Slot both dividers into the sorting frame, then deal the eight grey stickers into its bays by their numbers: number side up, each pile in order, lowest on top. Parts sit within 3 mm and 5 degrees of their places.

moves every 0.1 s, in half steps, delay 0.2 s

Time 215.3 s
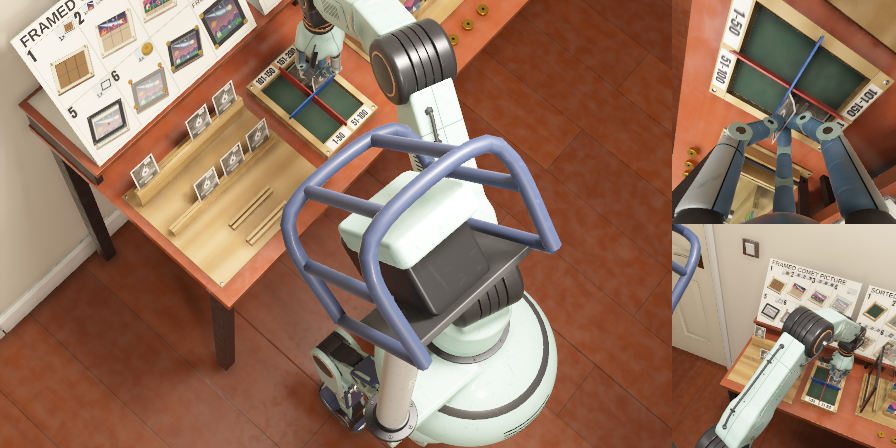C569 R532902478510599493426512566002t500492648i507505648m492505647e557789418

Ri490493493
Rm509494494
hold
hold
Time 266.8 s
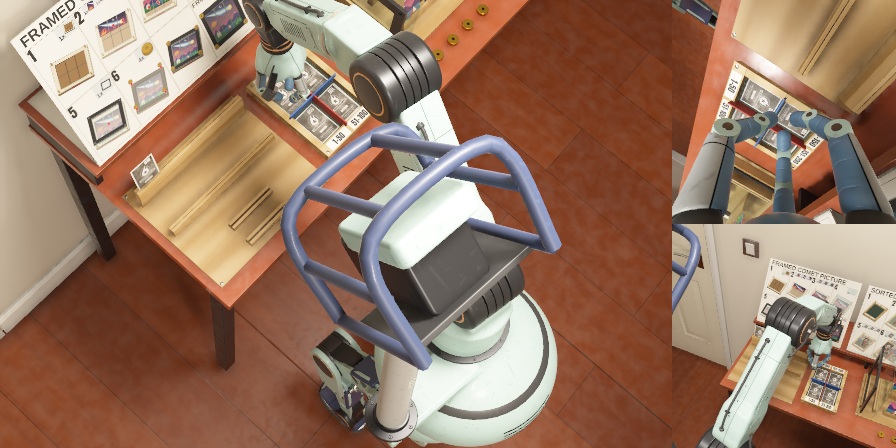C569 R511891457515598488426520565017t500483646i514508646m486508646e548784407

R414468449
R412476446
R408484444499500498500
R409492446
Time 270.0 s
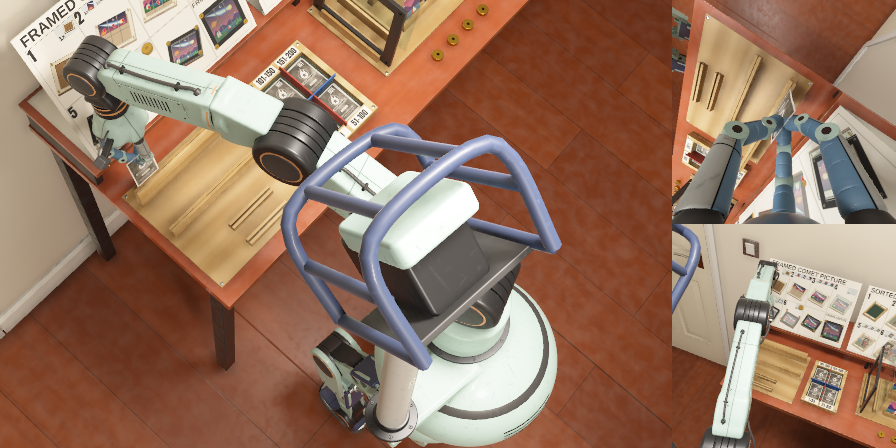C569 R449883419517597485427522564000t500491646i506504646m494503646e516808393

hold
hold
R527500510501498502500
R554500519502498503500
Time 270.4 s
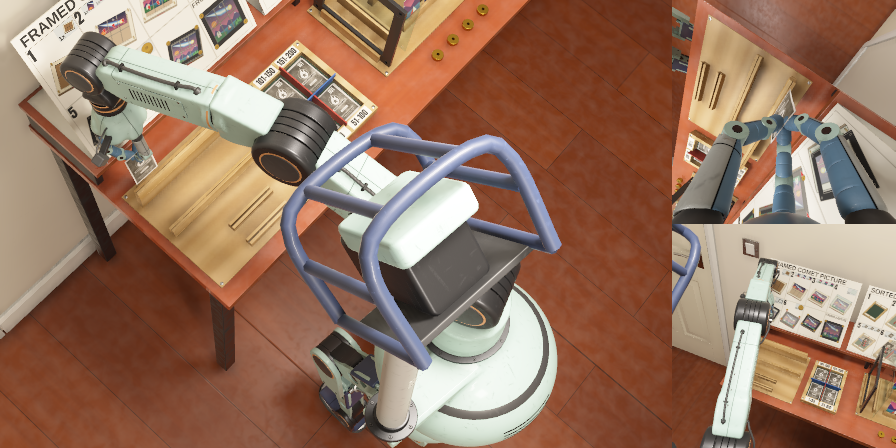C569 R449883420517597485427522564000t500491646i506504646m494503646e516808393

R578496527502500503500
R591496532502500503500
R600496537504500505500
R599496536504500505500
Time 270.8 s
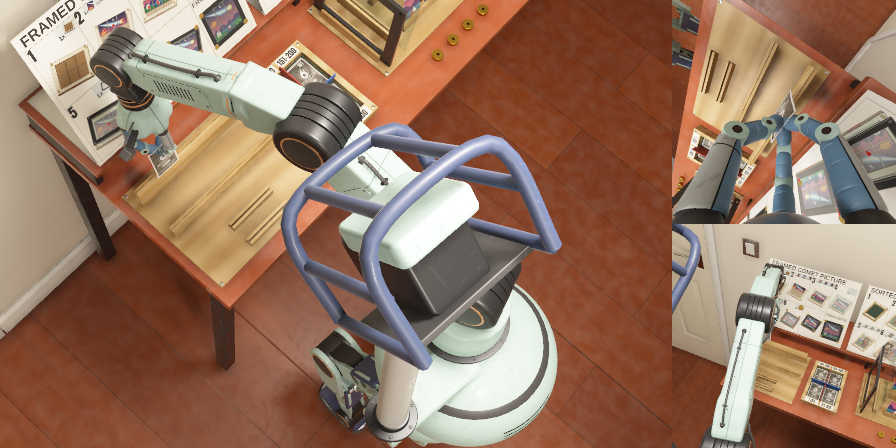C569 R466883426514598487426519564000t500491646i506504646m494503646e527793394

R602498536504500502500
R599498536504498502500
R602500536502498503500
R602502536502500503500
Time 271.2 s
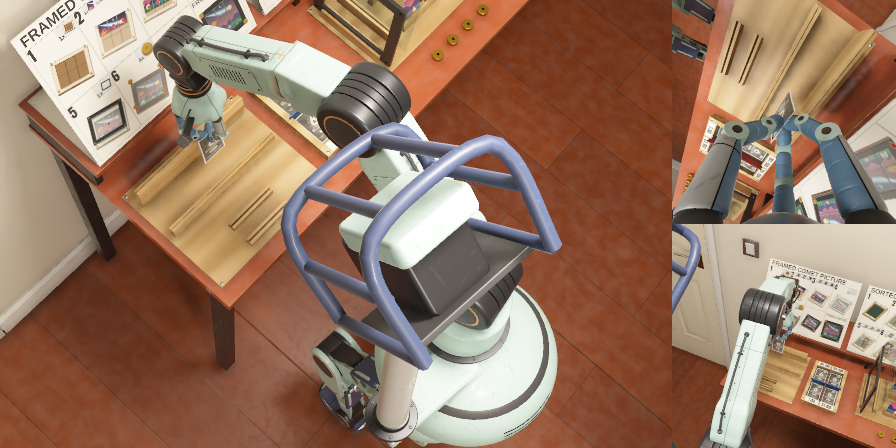C569 R485882433511599490425515564000t500491646i506504646m494503646e541781395

R599506536504500502500
R596508535504500502500
R599510536502500503500
R598514534502498503500
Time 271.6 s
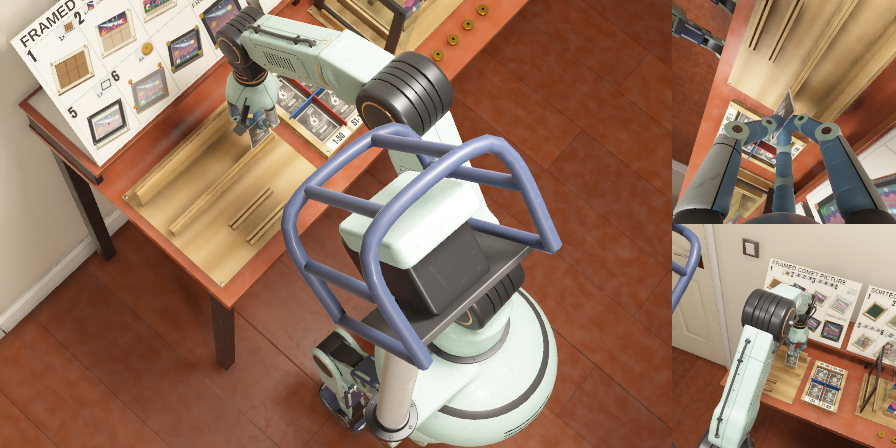C569 R507884441508599492424511564000t500491646i506504646m494503646e553773394

R595518534504498502500
R595520534504500502500
R584526529504500502500
R568534524504500502500
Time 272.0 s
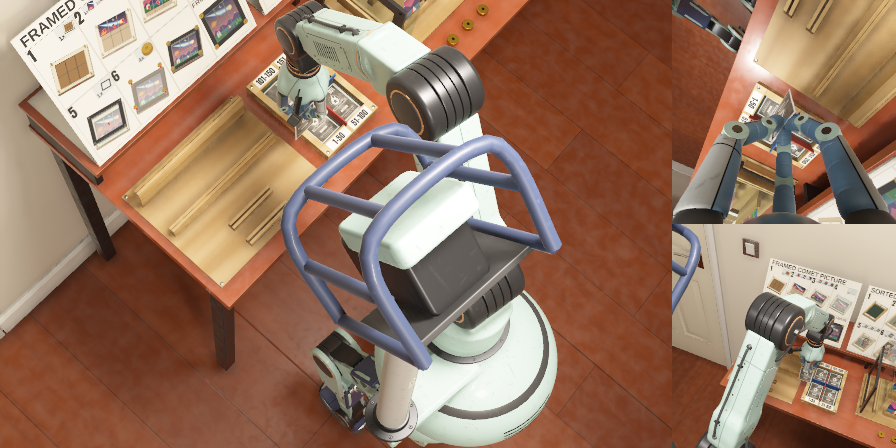C569 R528887448505600494424508564000t500491646i506504646m494503646e562770395

R541544514
R516550505
R504546502
R500534500
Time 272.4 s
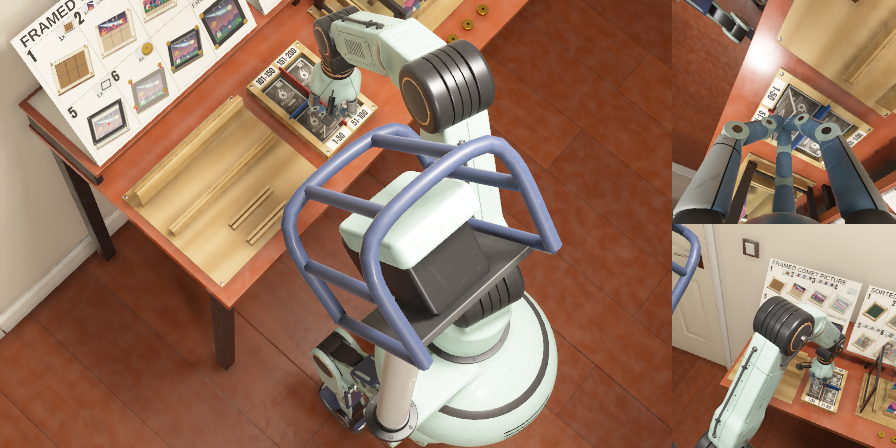C569 R538898451504600495423506564000t500491646i506504646m494503646e564772400

R500518500
hold
hold
R499502498
